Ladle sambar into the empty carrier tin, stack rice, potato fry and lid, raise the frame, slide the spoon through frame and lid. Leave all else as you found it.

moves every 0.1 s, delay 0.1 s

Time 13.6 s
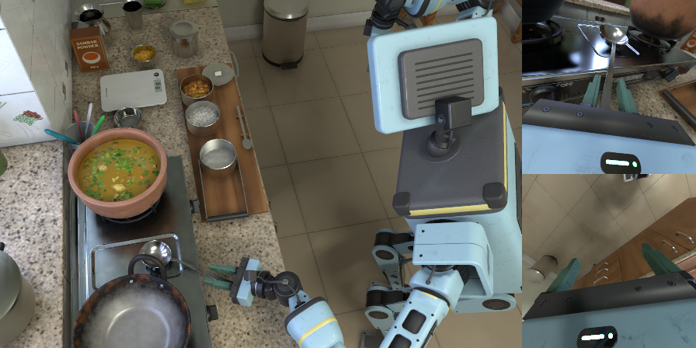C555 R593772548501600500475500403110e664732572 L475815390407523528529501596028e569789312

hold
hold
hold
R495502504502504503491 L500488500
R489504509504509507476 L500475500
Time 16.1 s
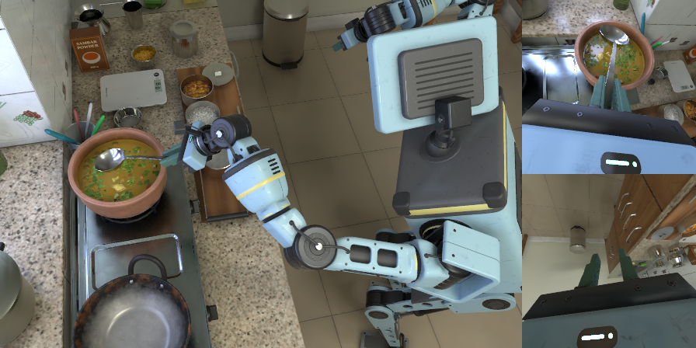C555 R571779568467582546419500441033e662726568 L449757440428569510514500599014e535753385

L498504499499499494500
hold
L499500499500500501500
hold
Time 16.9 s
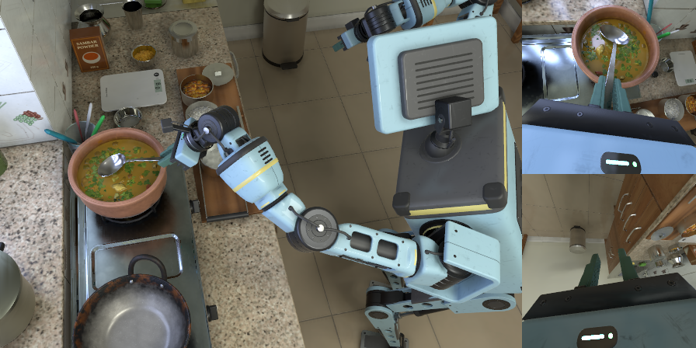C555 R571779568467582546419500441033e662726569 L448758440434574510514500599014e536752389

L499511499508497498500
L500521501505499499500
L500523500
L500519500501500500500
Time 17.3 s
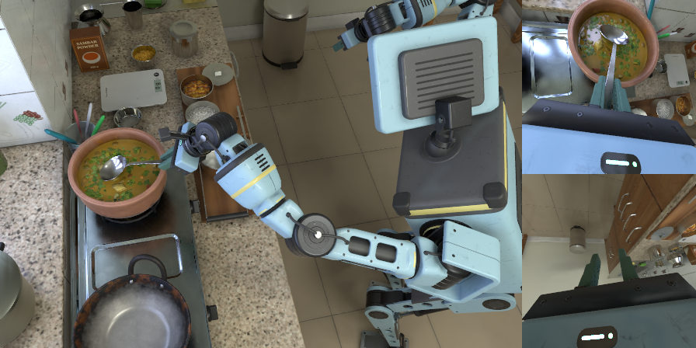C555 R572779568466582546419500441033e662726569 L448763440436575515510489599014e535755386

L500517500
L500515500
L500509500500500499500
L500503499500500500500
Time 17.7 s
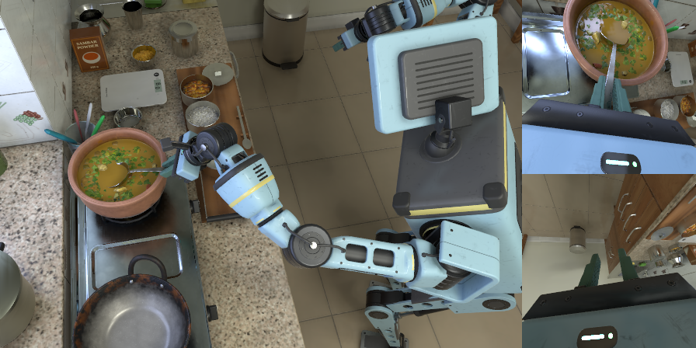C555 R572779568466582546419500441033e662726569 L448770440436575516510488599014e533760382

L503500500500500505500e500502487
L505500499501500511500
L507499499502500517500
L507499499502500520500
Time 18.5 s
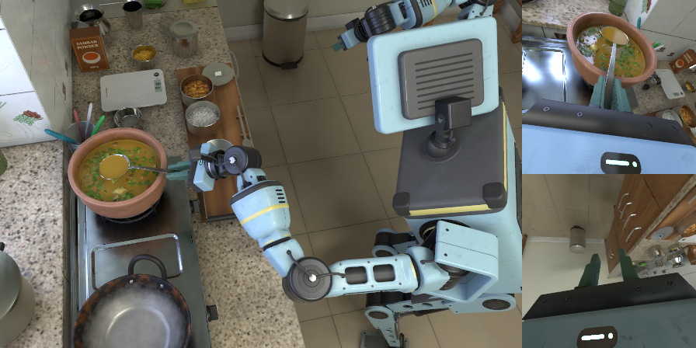C555 R571779568466582546419500441033e662727569 L451771440413545519515488598014e534770365

L506484502501502504500
L511486505500503503500
L519492509500506502500
L527498514500509501500
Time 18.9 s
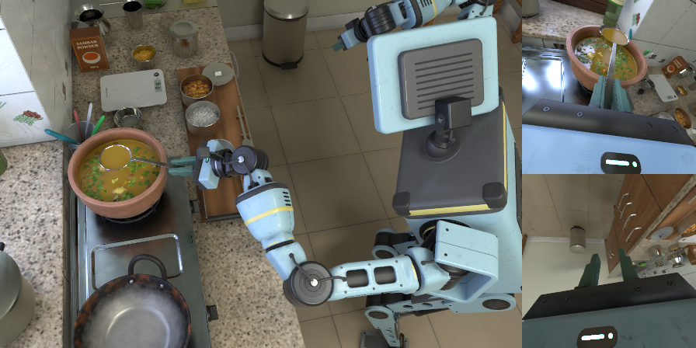C555 R571779568467582546419500441033e662726569 L454765441411541521517488598014e534768363

L532501516500511501500
L536501519500512500500
L537502520500512500500
L537503521500513500500
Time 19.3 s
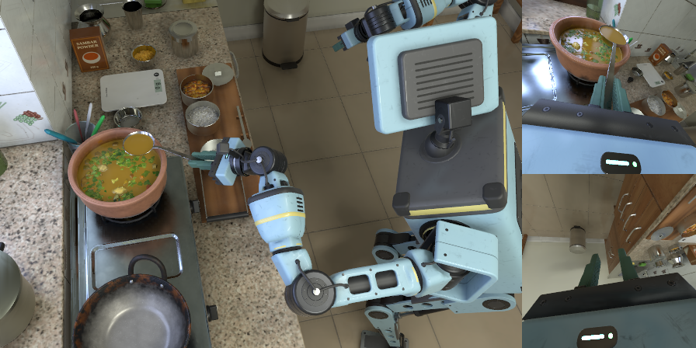C555 R571779568467582546419500441033e662726569 L467765447415540534532489594014e535769359

L536507520500513500500
L534511519501512500500e502505494
L531517519501511500500e502506494
L529523518500510500500e501511496
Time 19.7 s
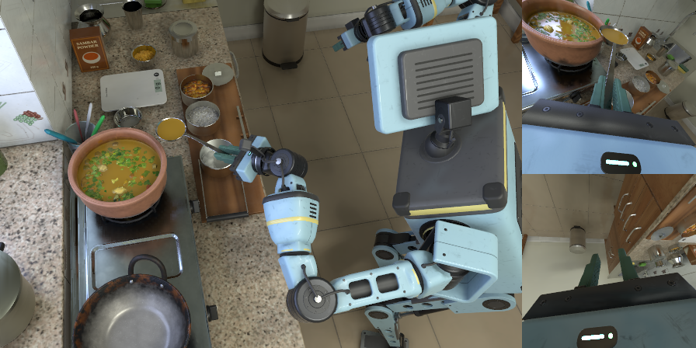C555 R571779568466582546419500441033e662726569 L483768455423540549549488586014e536771356

L527529516500509500500
L524533514500509500500
L522535513500508500500
L521537513500508501500
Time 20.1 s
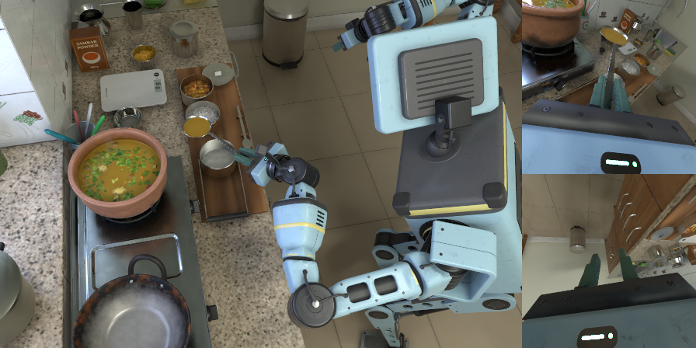C555 R571779568467582546419500441033e662726569 L496782462432541561562488577014e536780354

L521538513501508501500
L520537512501507500500
L519535512500506500500
L517531511500506500500
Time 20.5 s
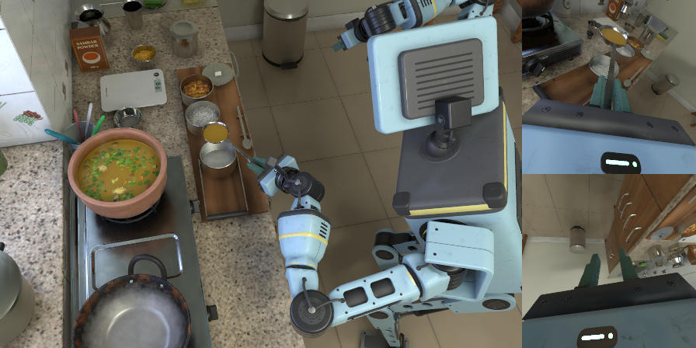C555 R571779568467582546419500441033e662726569 L504796466438540567569488571014e537787354

L514525509500505500500
L510519506500504500500
L506510504
hold
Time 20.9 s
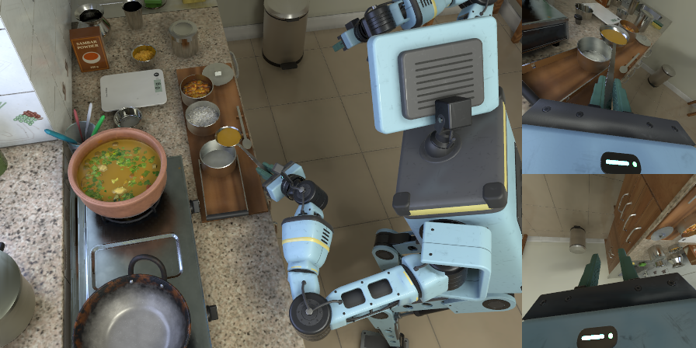C555 R571779568467582546419500441033e662726569 L510807470443541572575488566014e538794354

hold
L500499500501500501500
hold
hold
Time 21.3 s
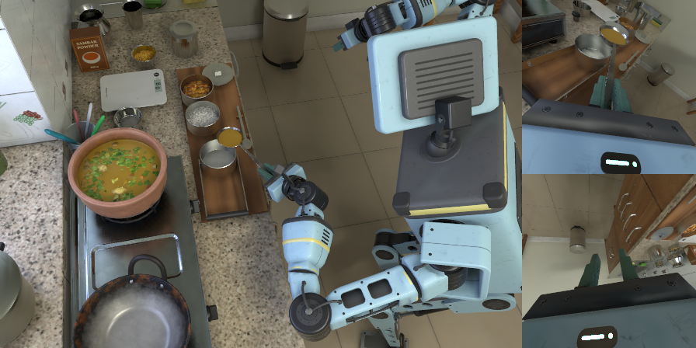C555 R571779568467582546419500441033e662726569 L511808471444541572575488565014e539795355

hold
hold
hold
hold
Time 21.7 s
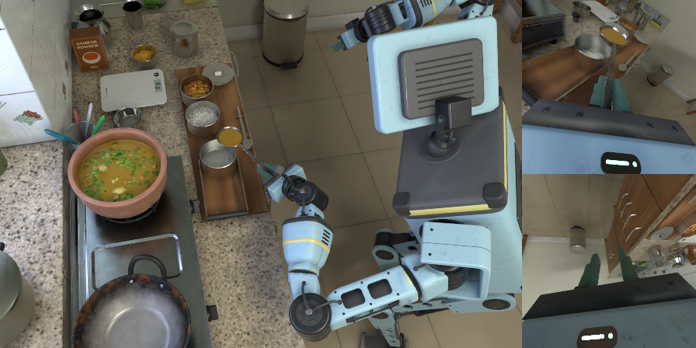C555 R571779568467582546419500441033e662726569 L511808471444541572575488565014e539795355

hold
hold
hold
hold
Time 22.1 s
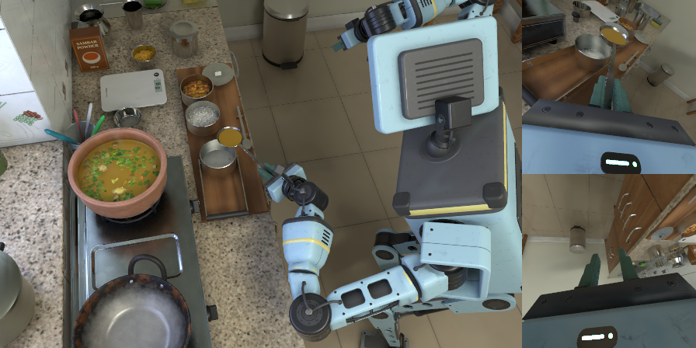C555 R571779568467582546419500441033e662726569 L511808471444541572575488565014e539795355

hold
L500500500
hold
hold
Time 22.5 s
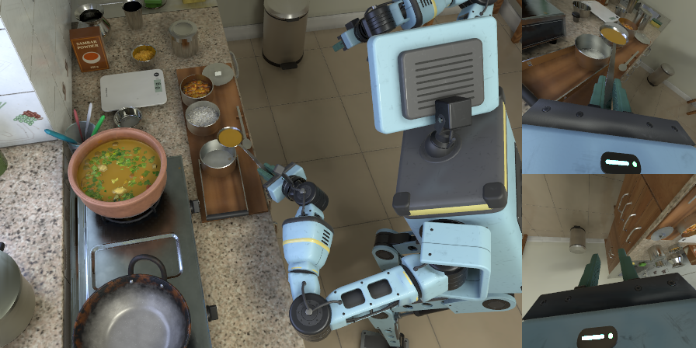C555 R571779568467582546419500441033e662726569 L511808471444540572575488565014e539795355

hold
hold
hold
hold
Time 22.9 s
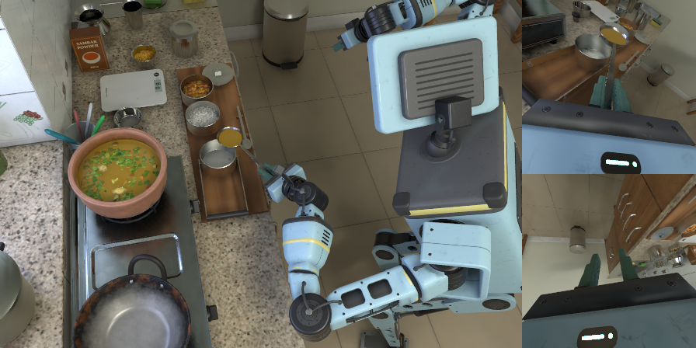C555 R571779568467582546419500441033e662726569 L511809471444541572575488565014e539795355

hold
L500499500503500496500
L500499500505500491500
L499499500507500487500
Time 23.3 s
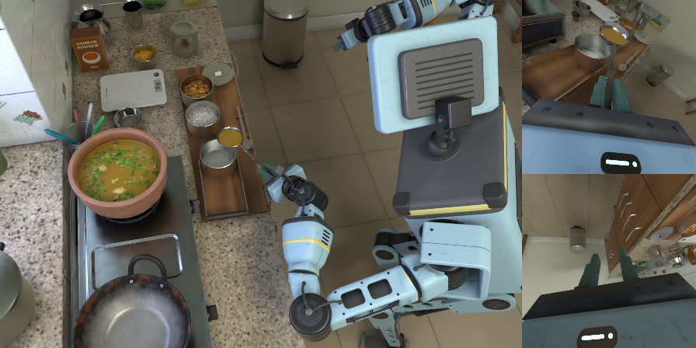C555 R571779568467582546419500441033e662726569 L511808471445541572575486565014e539795354

L498497500508500486500
L498495500508500485500
L498493499508499484500
L498491499509499483500
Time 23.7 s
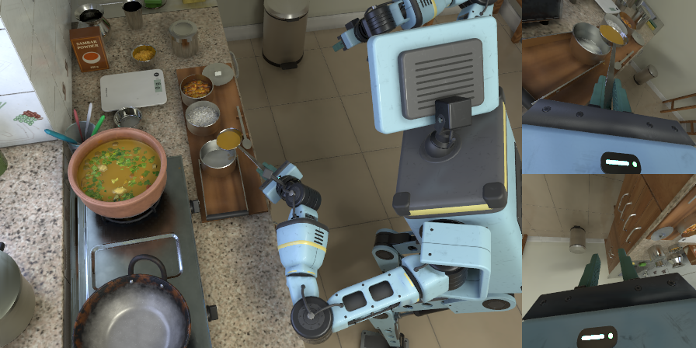C555 R571779568467582546419500441033e662726569 L510808471454545577569464563014e539794352

L497490498509500484500
L496490498509500484500
L495490498508499483500
L494489498508500483500
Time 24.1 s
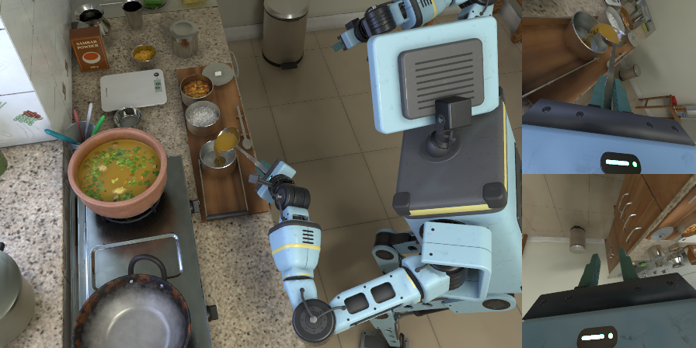C555 R571779568467582546419500441033e662726569 L509804470466547582556441557014e539792350

L493488497509500482500
L491489496510499481500
L490490495509499480500
L489490495509500480500
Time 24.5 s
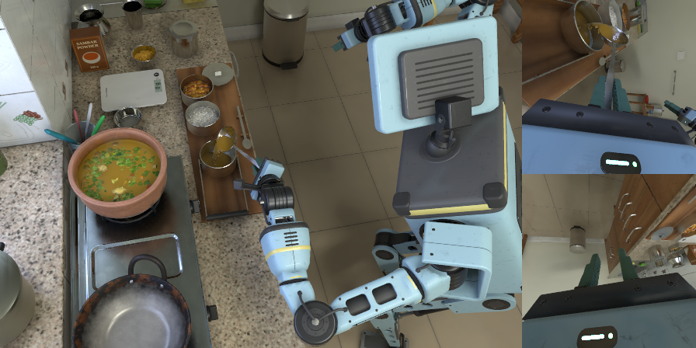C555 R571779568467582546419500441033e662726569 L506799469479545587536421549014e540790349

L489490495510500480500
L488492495510500480500
L488493495509500481500
L490495496507500485500
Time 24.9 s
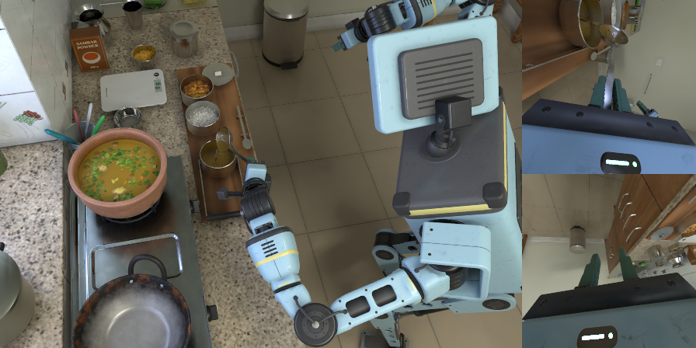C555 R571779568467582546419500441033e662726569 L501795467492538592510408539014e540793350

L492496497506499489500
L495498498504499493500
hold
hold
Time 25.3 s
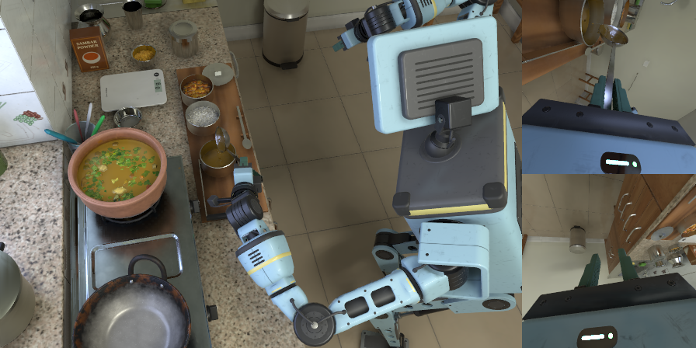C555 R571779568467582546419500441033e662726569 L498793465498531595492405531014e540797352

L501500501499500501500
L504501502498501505500
L507502503496501510500
L510504504493500515500e500488493
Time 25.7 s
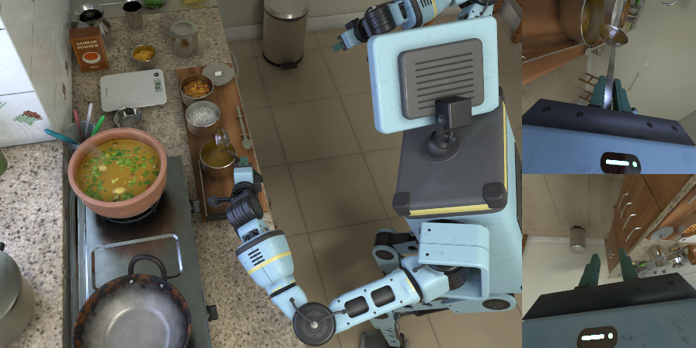C555 R571779568467582546419500441033e662726569 L498794466498533594495406533014e540796352

L512505505491500519500e499484493
L513508505490500523500
L514510506489500526500
L513510506488501528500
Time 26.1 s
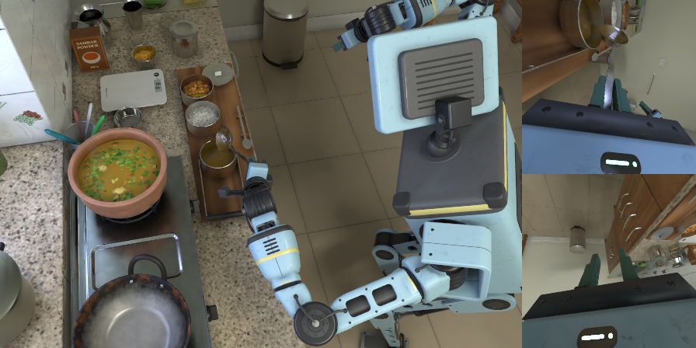C555 R571779568467582546419500441033e662726569 L504797468485542589525414545014e540790349

L512510505487501528500
L510511504488501527500
L507511503488500528500
L505511502488500528500
